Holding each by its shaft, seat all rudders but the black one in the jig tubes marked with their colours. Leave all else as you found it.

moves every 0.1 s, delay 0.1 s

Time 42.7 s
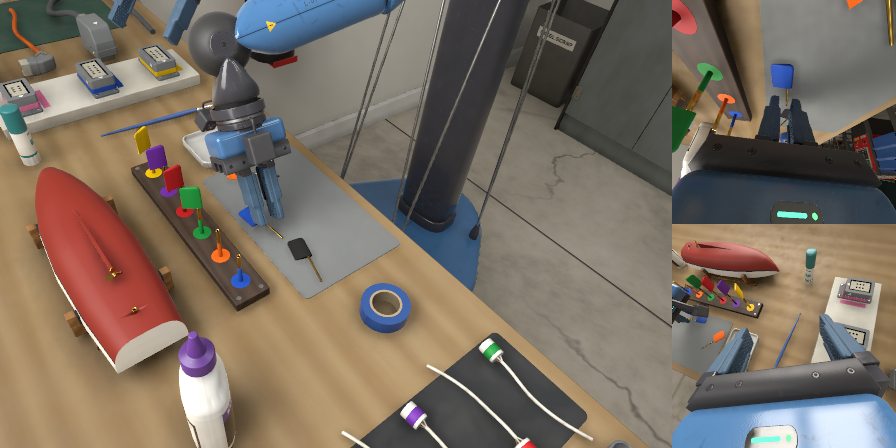C546 R437593440468564430409500542094e516570531 L493627374528588461581500559016e542545431

L500507500
L500503500
hold
hold
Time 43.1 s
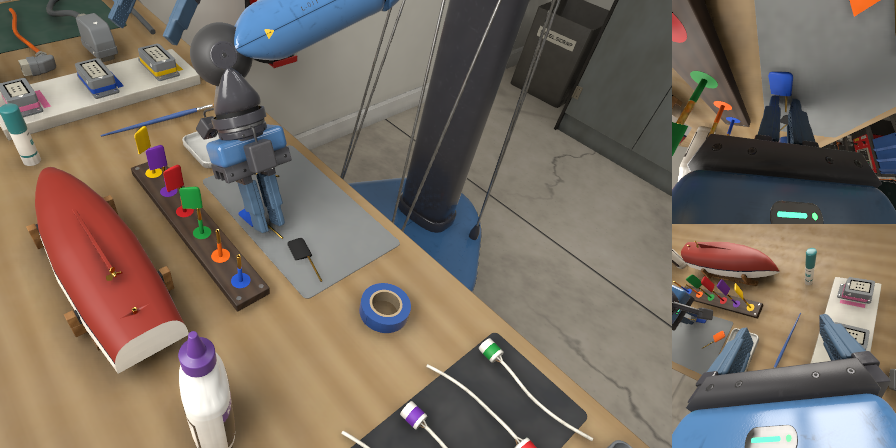C546 R437593440468564430409500542094e516570531 L493629374528588461581500559016e540543430

L501502500501500500484
hold
L501502500500500500500
hold
hold
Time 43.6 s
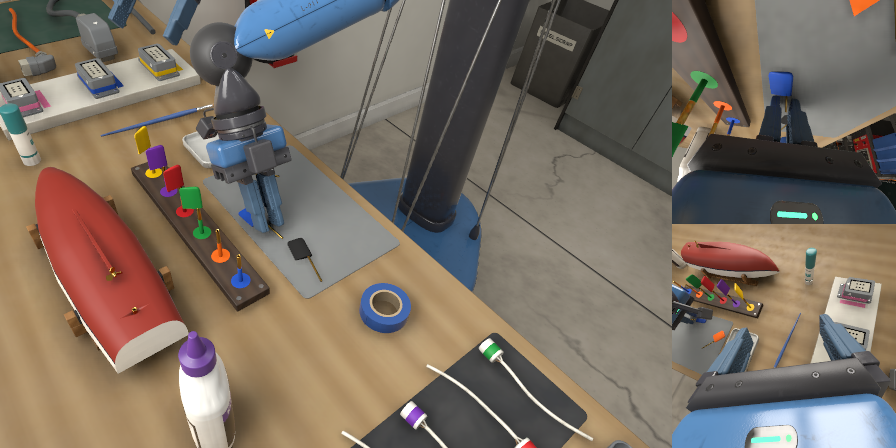C546 R437593440468564430409500542094e516570531 L493629374528588462581500559006e540543430

hold
L501501500
L501496500
L501489500
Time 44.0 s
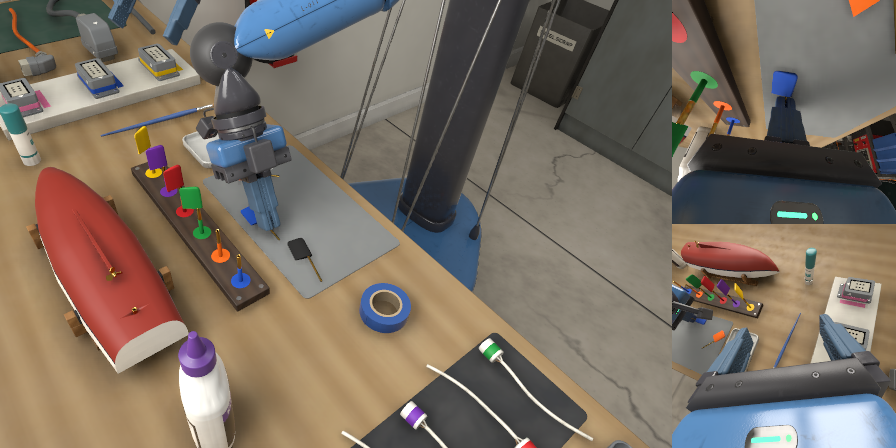C546 R437593440468564430409500542094e516570531 L493629374528588462581500559002e540543430

L500482500
L500479500
L501486501
hold
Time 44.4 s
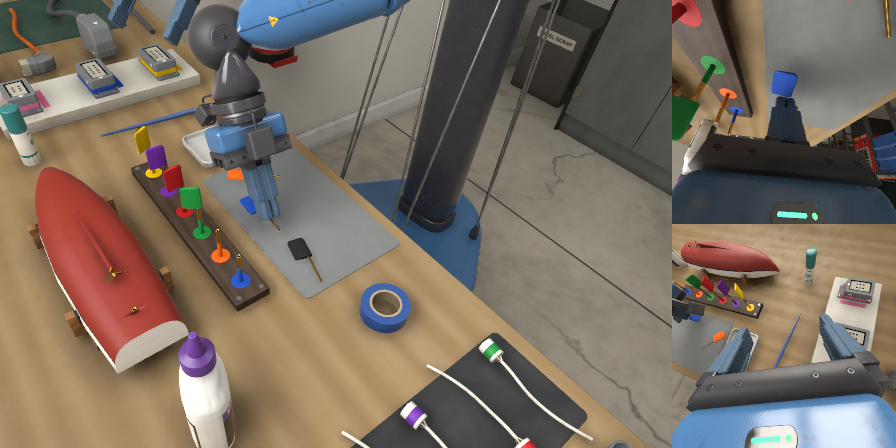C546 R437593440468564430409500542094e516570531 L493621374528588462581500559002e545548432

hold
hold
hold
hold
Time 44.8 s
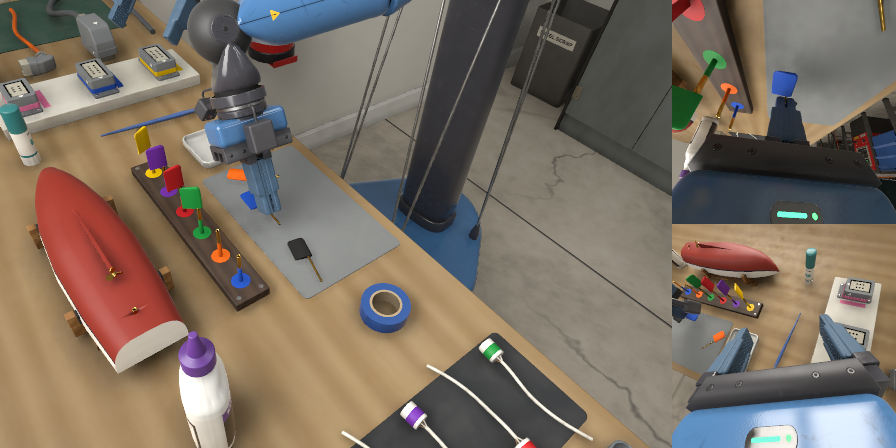C546 R437593440468564430409500542094e516570531 L493621374528588462581500559002e545548432

L499498498501498504500
L498496496501496508500
L498494493503492516500
L497492489504488523500
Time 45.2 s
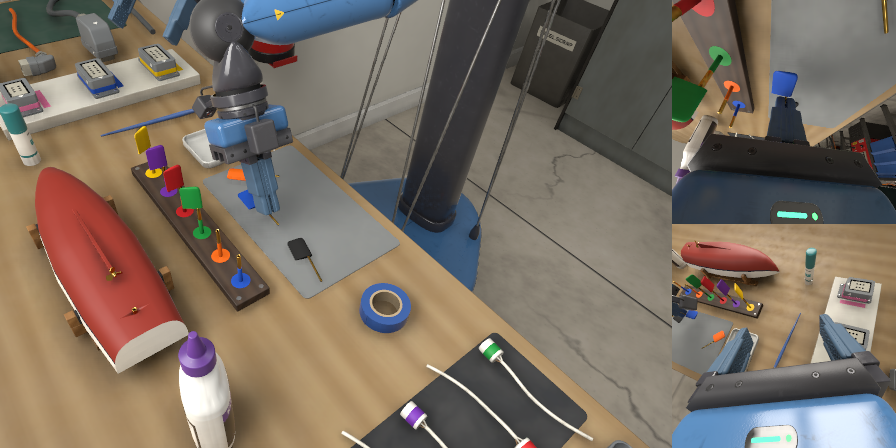C546 R437593440468564430409500542094e516570531 L492620373524590463579504562002e547549432

L496489485505484528500
L496487483506482531500
L496487482506480533500
L496487481506478533500
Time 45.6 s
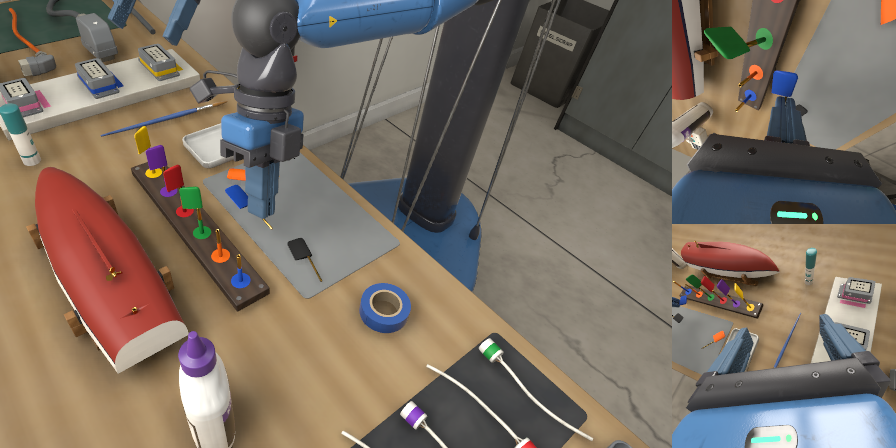C546 R437593440468564430409500542094e516570531 L490616368493596473556526579002e559556431

L496487481506477533500
L497488480507476533500
L497490480507476534500
L497492481507475534500
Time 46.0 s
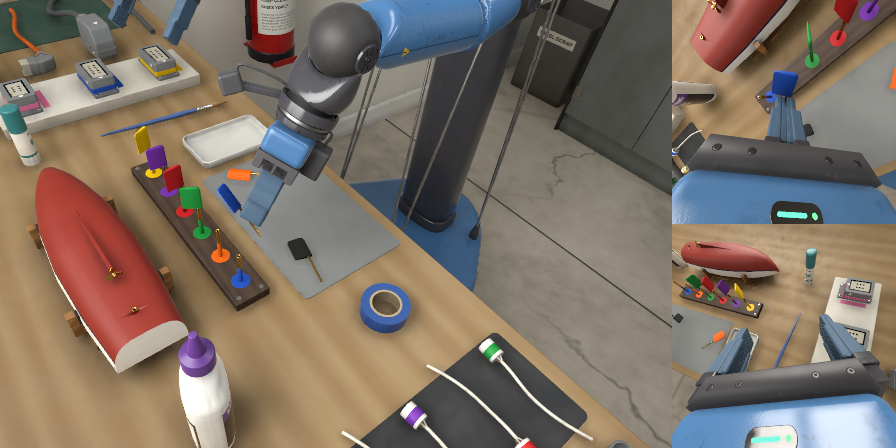C546 R437593440468564430409500542094e516570531 L489610359456586474509533594002e571562431

L498495484507475532500
L498497486507477530500
L499499490505481525500
L499501493504486519500
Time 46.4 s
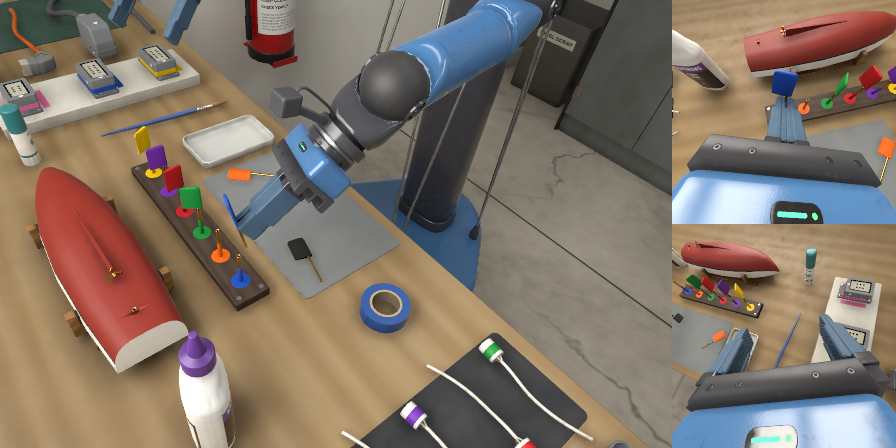C546 R437593440468564430409500542094e516570531 L487608351431561462462513591002e578565435

L499502496503491512500
L500501498501495506500
hold
hold
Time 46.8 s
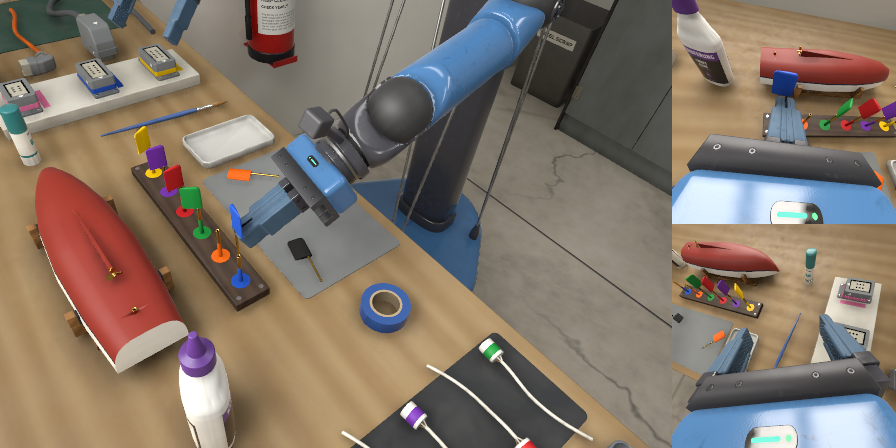C546 R437593440468564430409500542094e516570531 L487608349426549453446500584002e580566438

hold
L500501501499500501500
L500503500499500502500
L500505500
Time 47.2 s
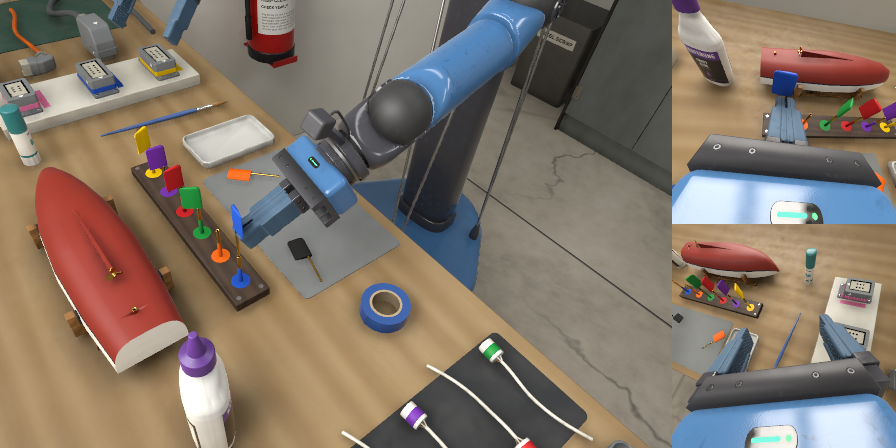C546 R437593440468564430409500542094e516570531 L487609349426547453446500584002e581566438

L500506500
hold
L500501500
hold
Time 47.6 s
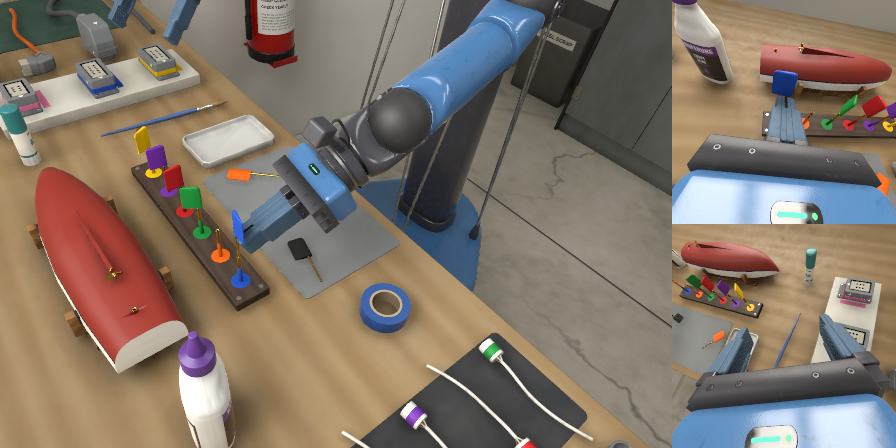C546 R437593440468564430409500542094e516570531 L487611349425547453446500584002e580566438

hold
L500504500
L500508500
L500510500
L501510500
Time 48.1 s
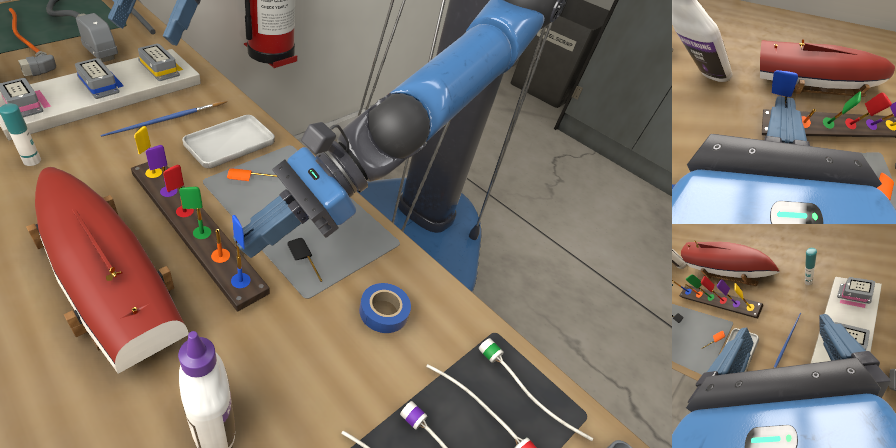C546 R437593440468564430409500542094e516570531 L487613349425547453446500584002e580566437

L500508500
L500505500500500500514
hold
hold
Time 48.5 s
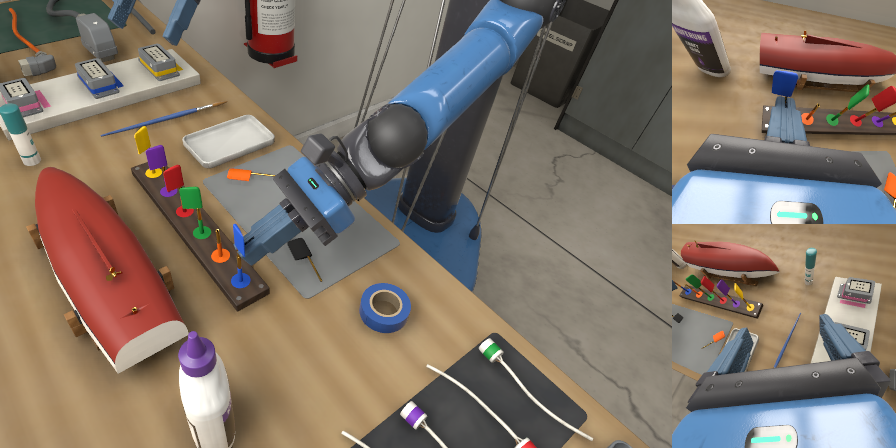C546 R437593440468564430409500542094e516570531 L487616349425547453446500584002e579566436

hold
hold
hold
hold
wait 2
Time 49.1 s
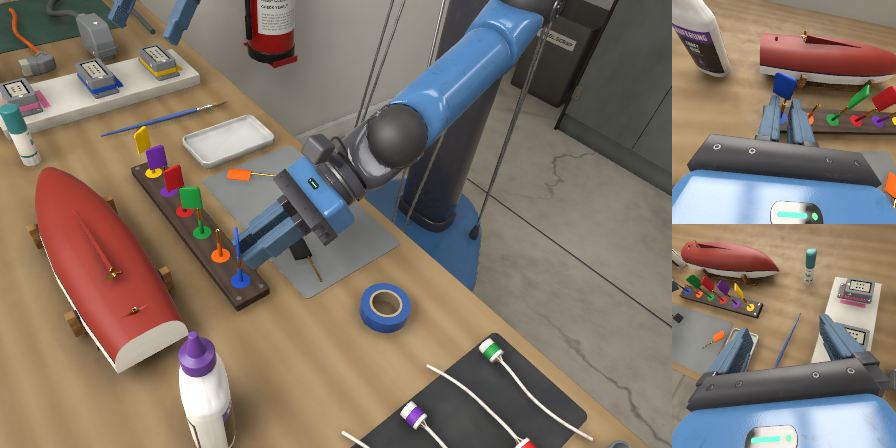C546 R437593440468564430409500542094e516570531 L487616349425547453446500584016e579566436

hold
hold
hold
L503500502
L507500505
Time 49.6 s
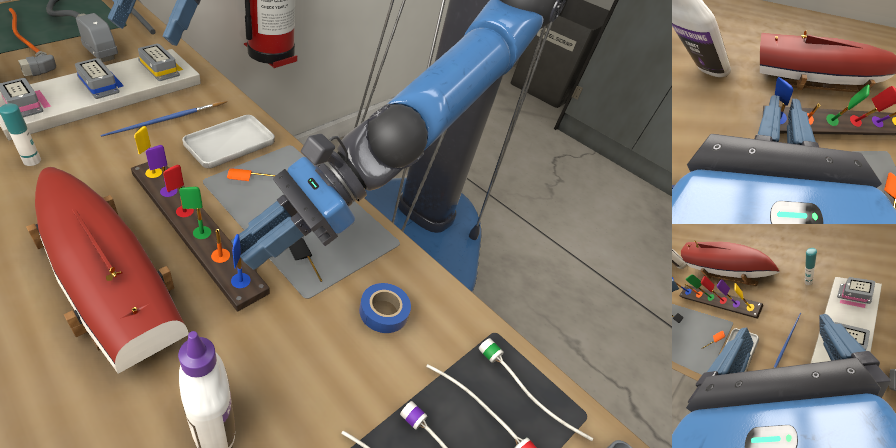C546 R437593440468564430409500542094e516570531 L487616350425547453446500584016e580566437

L511500511501503498500
L513501517502506496500
L509501523504511491500
L504502529507516486500
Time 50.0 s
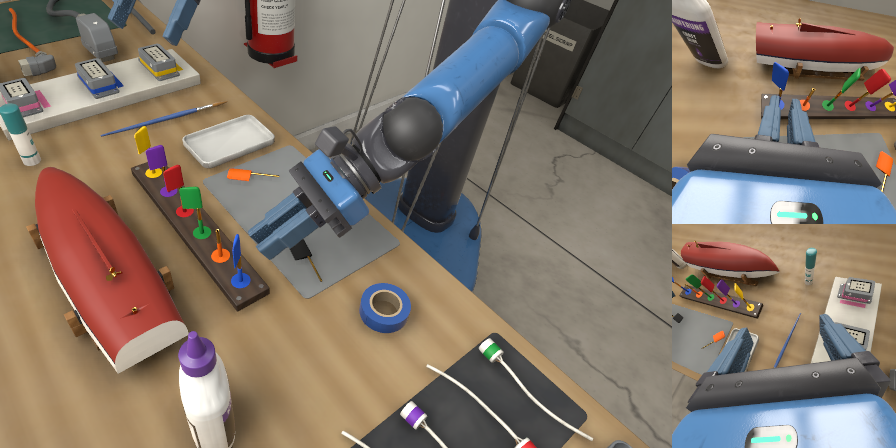C546 R437593440468564430409500542094e516570531 L492617355425551459452500588016e583567440

L499503534509519482500
L495504538510520479500
L493503540509518476500
L492503540507516474500
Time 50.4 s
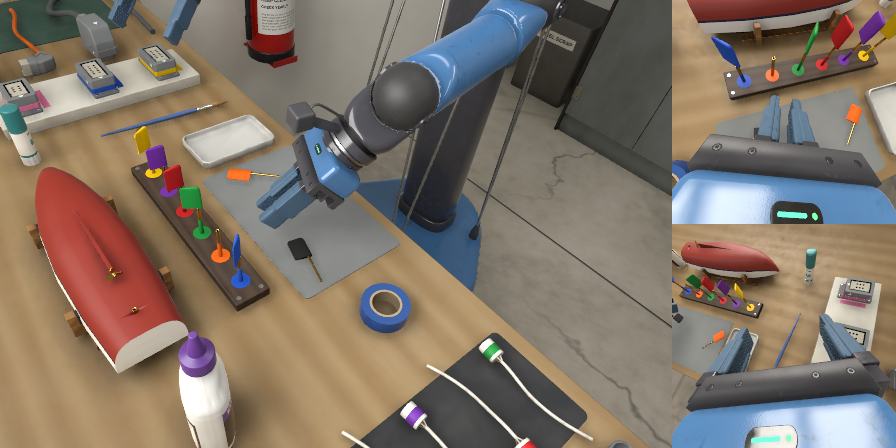C546 R437593440468564430409500542094e516570531 L492618370435575486478499597016e582567440

L492503541506514473500
L492503541506513473500
L492503540504511472500
L491504538502508471500
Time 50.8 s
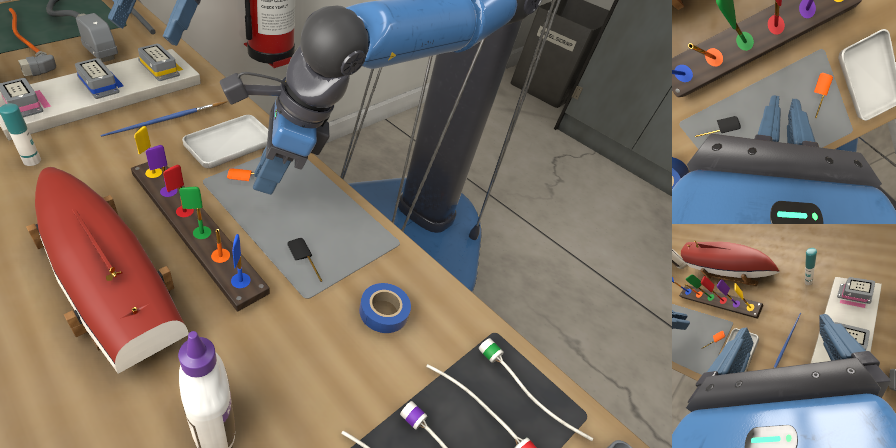C546 R437593440468564430409500542094e516570531 L489619388469595503497496600016e571564437

L492505533500506472500
L493504526498505474500
L495503519497503479500
L497502512498502484500
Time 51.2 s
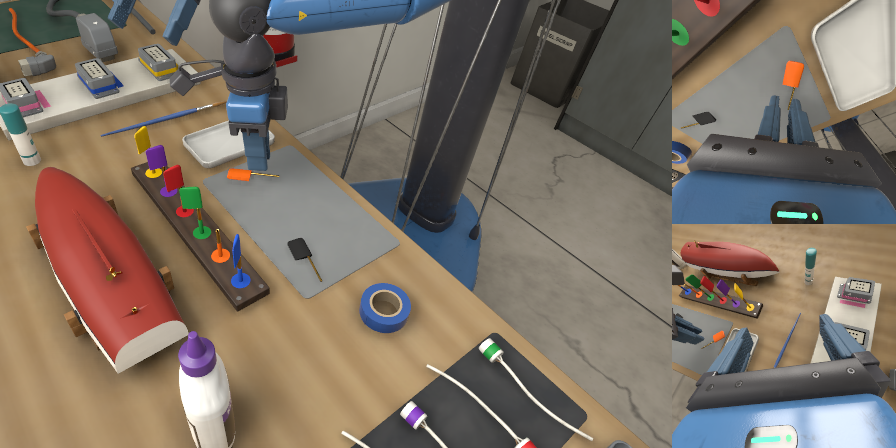C546 R437593440468564430409500542094e516570531 L486622401509600502504498600016e553555436

L499501506498501490500
L500500502499500495500
hold
hold
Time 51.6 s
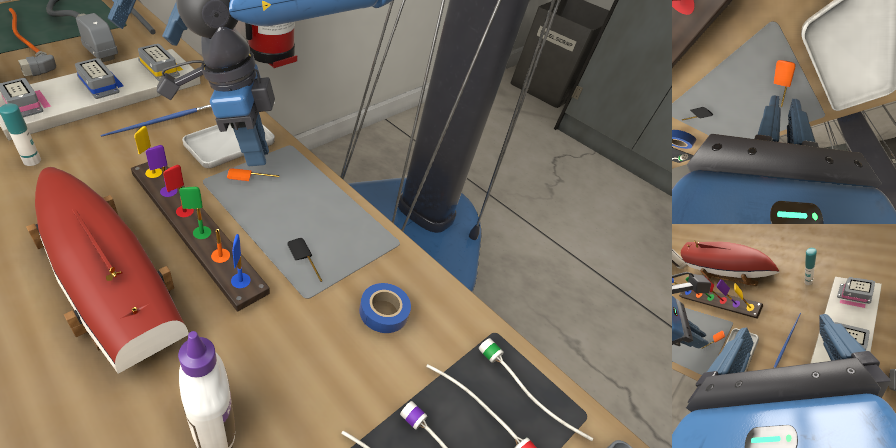C546 R437593440468564430409500542094e516570531 L485622404523597499505500600016e544548436

hold
L501506500
L502512500
L502515500
L502514500
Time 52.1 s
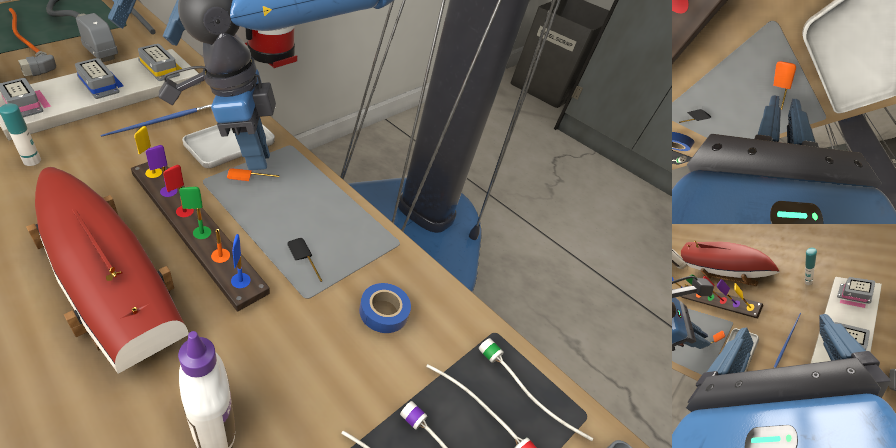C546 R437593440468564430409500542094e516570531 L486625403523597499505500600016e543548435

L502511500
L501507500
L500503500
hold
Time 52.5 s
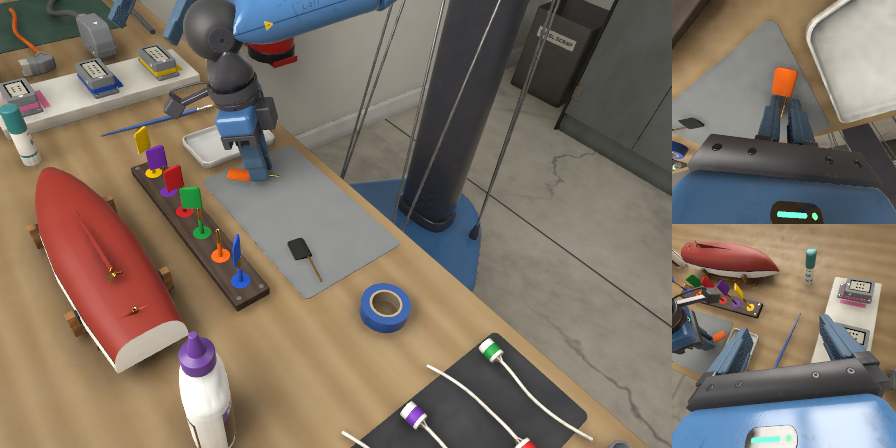C546 R437593440468564430409500542094e516570531 L487630403523597499505500600015e542547435

hold
L500502500500500500484
hold
hold
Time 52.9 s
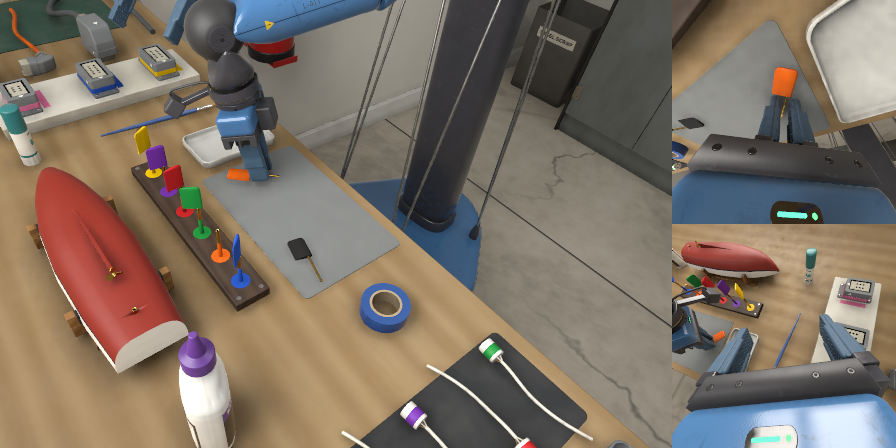C546 R437593440468564430409500542094e516570531 L487630403523597499505500600015e542547435

hold
hold
hold
L501501500
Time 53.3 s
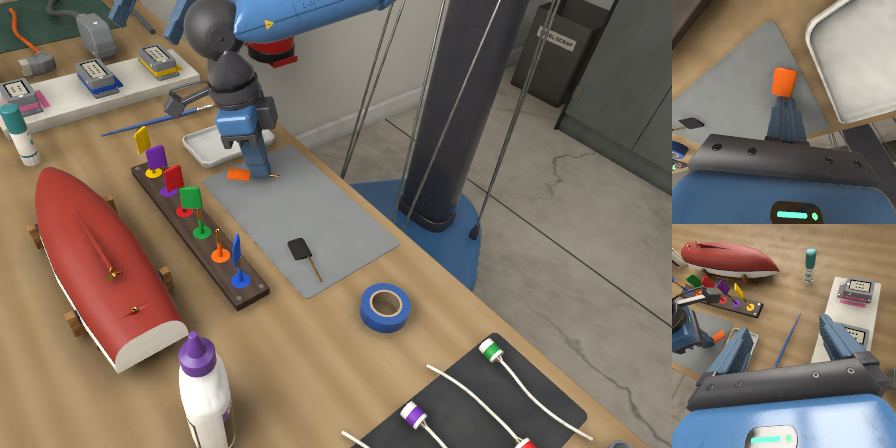C546 R437593440468564430409500542094e516570531 L486630404522597499505500600002e542547435

L501496500
L500489500
L500481500
L501479500
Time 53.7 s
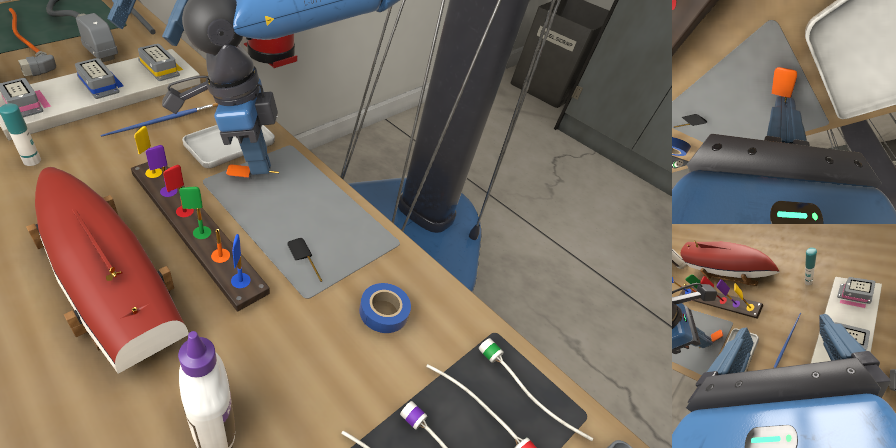C546 R437593439468564430409500542094e516571531 L486627403522597499505500600002e543548435

L501487500
L501496500
L500500500
hold
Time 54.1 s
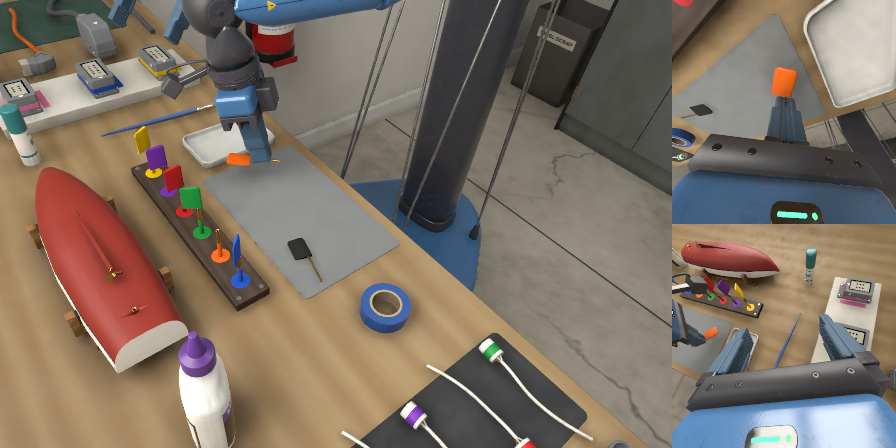C546 R437593440468564430409500542094e516570531 L487622403522597499505500600002e545550436

hold
hold
L499498498503502503500
L498496493507503507500
L498493487512505515500
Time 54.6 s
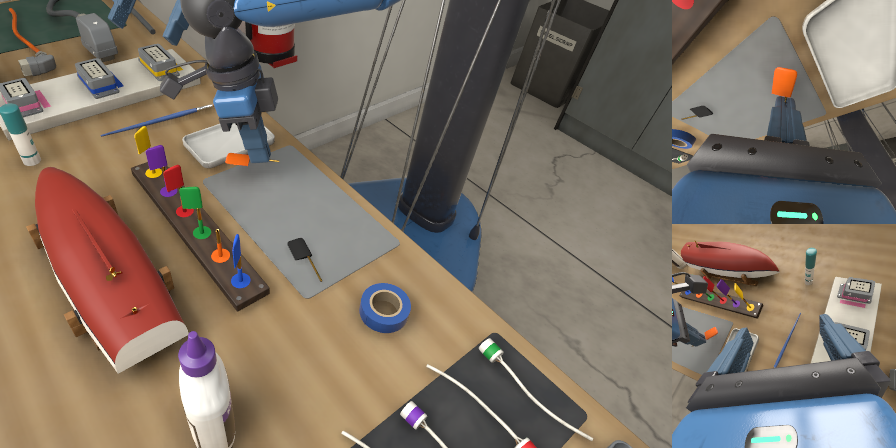C546 R437593440468564430409500542094e516570531 L486622403521598500506498600002e545550436

L496490480516507522500
L496487473516506529500
L495485467515504533500
L496485464512502536500
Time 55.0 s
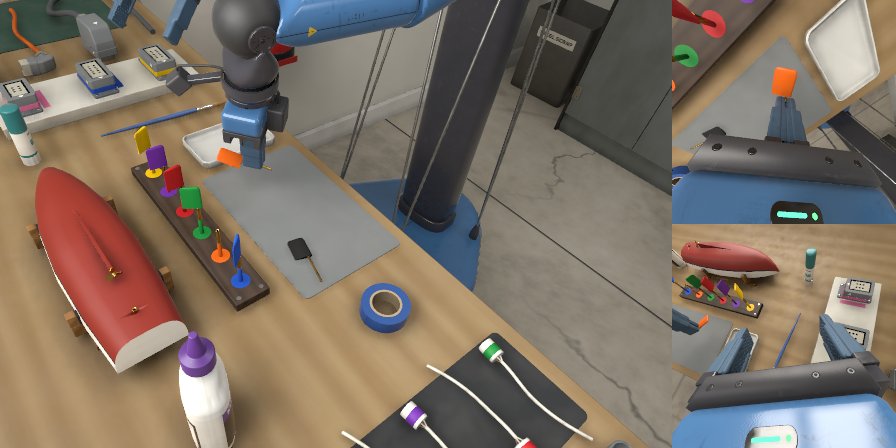C546 R437593440468564430409501542094e516570531 L484618395491597521518481596002e554553428

L496485463508498537500
L496486463504493536500
L497487463500489534500
L496489464497485533500
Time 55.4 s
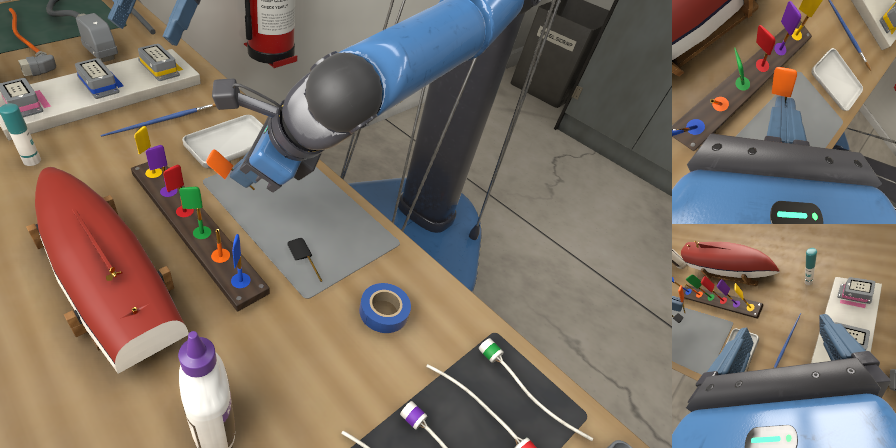C546 R437593440468564430409500542094e516570531 L482610376437571531526482595002e569556420

L495492466495481531500
L495495471494478526500
L495498478494477522500
L495500485494479516500
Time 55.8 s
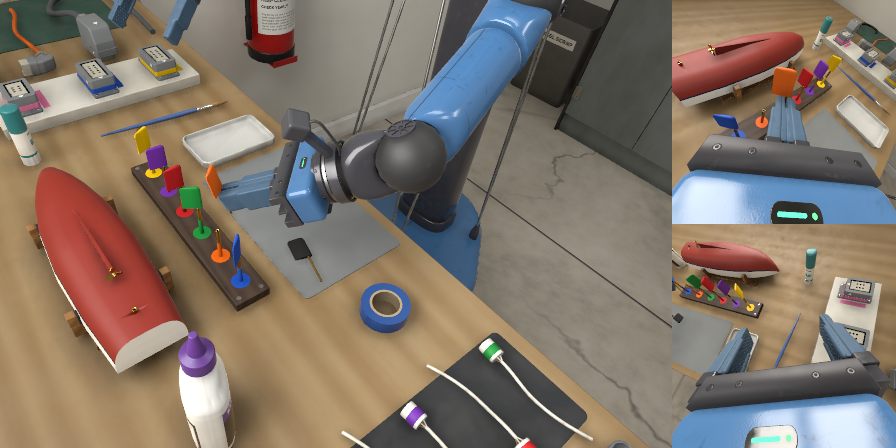C546 R437593440468564430409500542094e516570531 L480607363410542509507494600002e575559423

L496501491496483511500
L498501496498489506500
L499502500499494502500
L499501501499497501500
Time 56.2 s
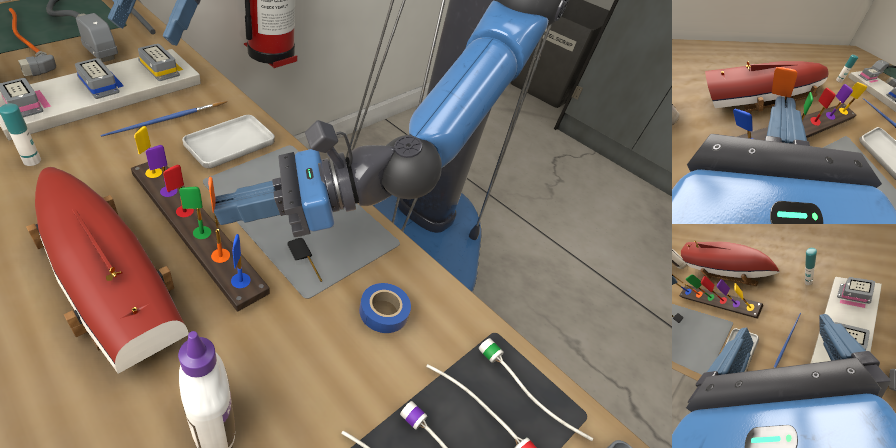C546 R437593440468564430409500542094e516570531 L479607358405525483483499598002e577563429

hold
hold
hold
L500501500
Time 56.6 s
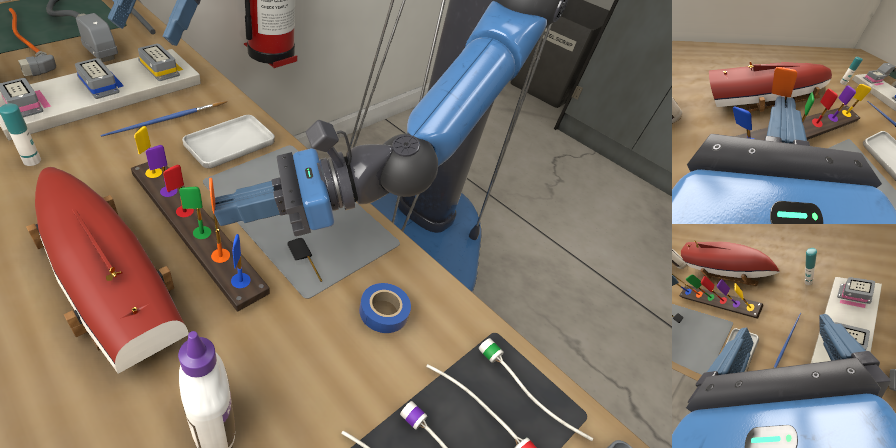C546 R437593440468564430409500542094e516570531 L478608358405524480480500598002e577563430

L500503500
L501505500
L501506501
L500504500
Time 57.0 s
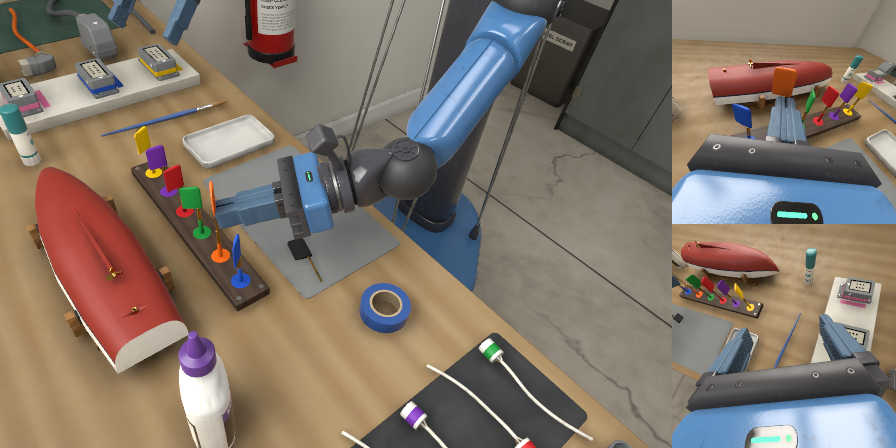C546 R437593440468564430409500542094e516570531 L479610359405523481480500598002e577563429

hold
hold
hold
L500503500
L500506500
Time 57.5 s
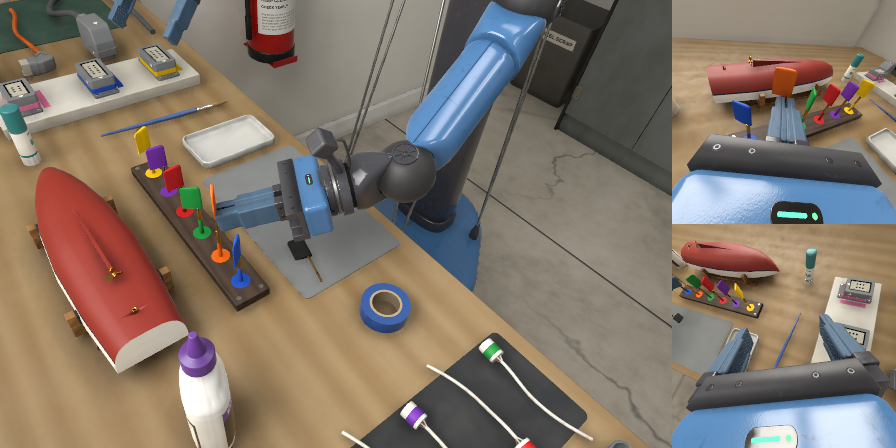C546 R437593440468564430409500542094e516570531 L479610359405524481480500598002e577563429

L500508500
L500508500
L500506500
L500504500500500500514
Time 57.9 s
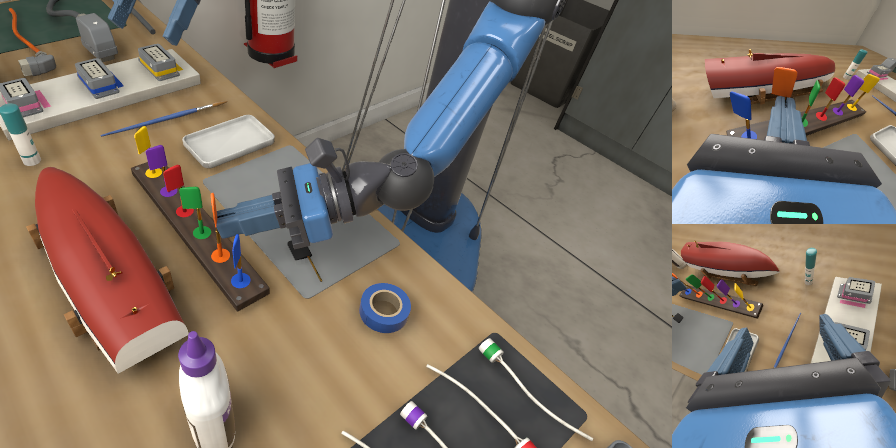C546 R437593440468564430409500542094e516570531 L479614358405524481480500598002e575562427

hold
hold
hold
hold
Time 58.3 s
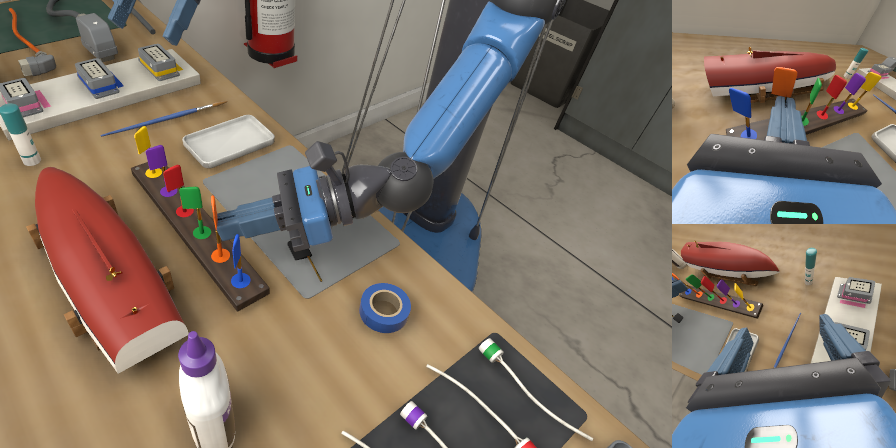C546 R437593440468564430409500542094e516570531 L479614358405523481480500598006e575561427

hold
hold
hold
L505500502
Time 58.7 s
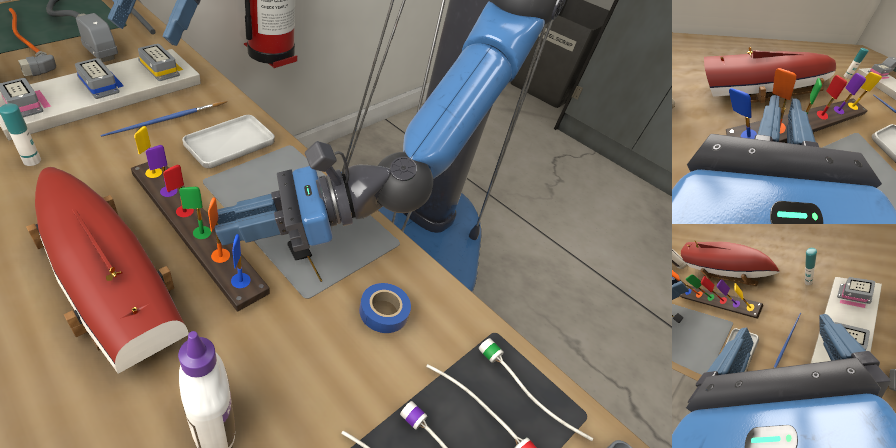C546 R437593440468564430409500542094e516570531 L478614358405524481480500598016e575561427

L511500503
L519499504
L525496506500500500540
L530490507
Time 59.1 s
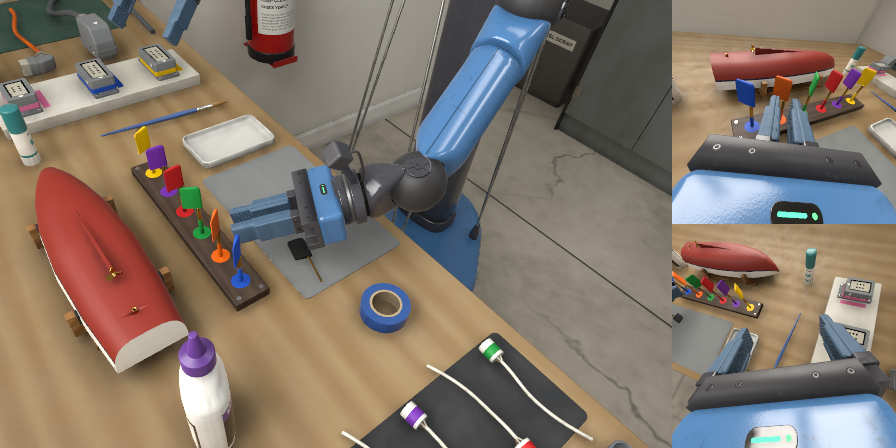C546 R437593440468564430409500542094e516570531 L486614360405524481480500598016e581565432

L532484508500501500540
L528480507500501500540
L523479505500500501540
L515482503500500501540
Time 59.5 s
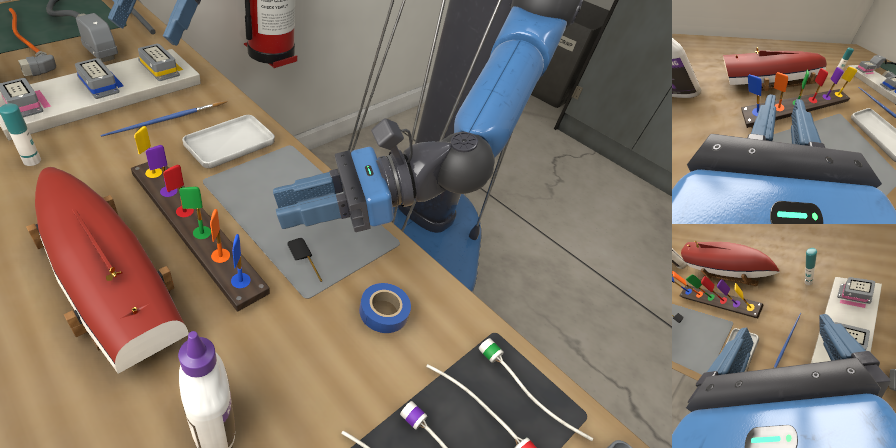C546 R437593440468564430409500542094e516570531 L498607362405524481481500598033e588568440

L509487502500500500540
L504493501500500500540
hold
hold
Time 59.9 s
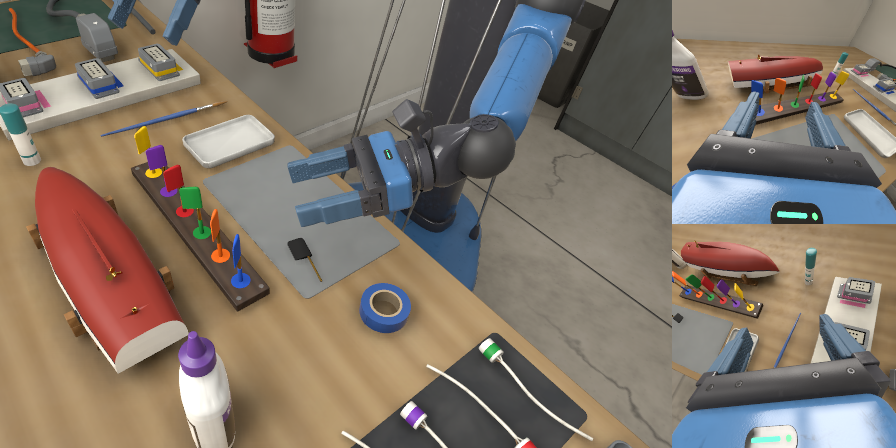C546 R437593440468564430409500542094e516570531 L501602363405524481480500598081e591569444

hold
hold
hold
hold
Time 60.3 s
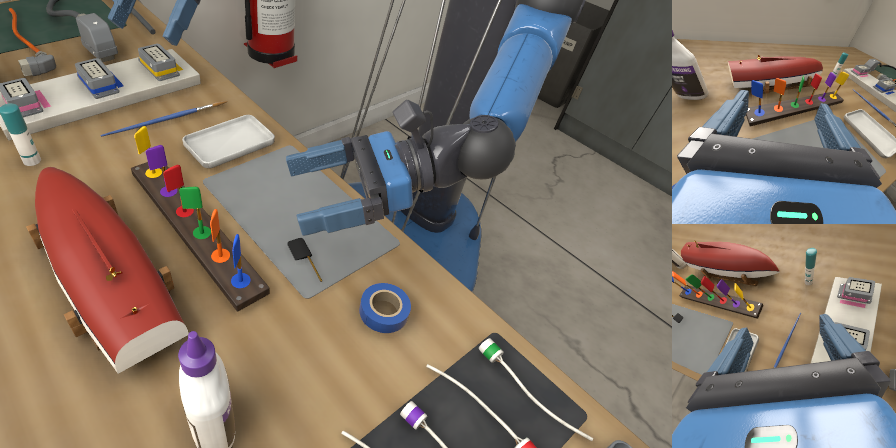C546 R437593440468564430409500542094e516570531 L501602363405524481480500598094e591569444

hold
hold
hold
hold
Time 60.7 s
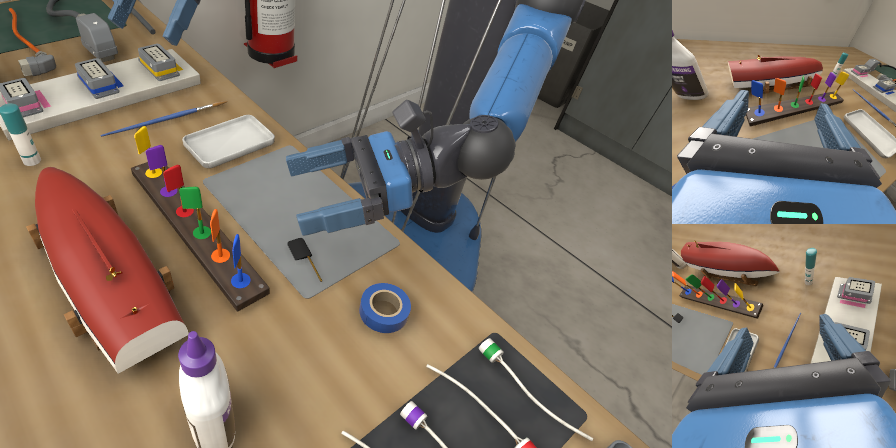C546 R437593440468564430409500542094e516570531 L501602363405524481480500598094e591569444

hold
hold
hold
hold
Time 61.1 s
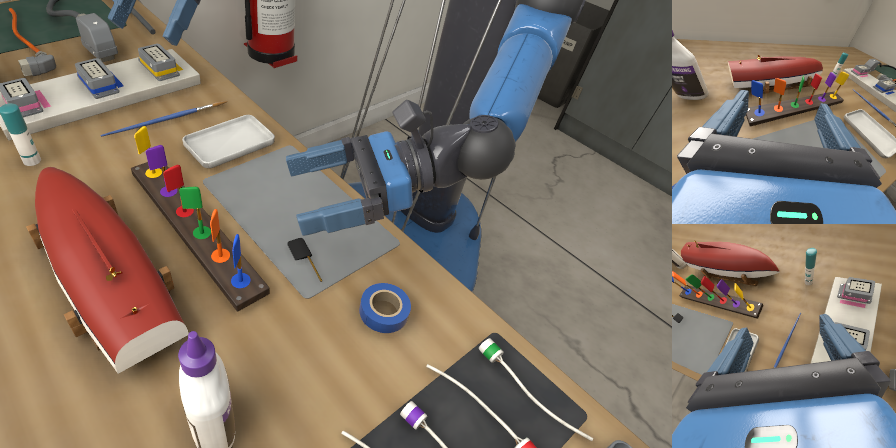C546 R437593440468564430409500542094e516570531 L501602363405524481480500598094e591569444

done
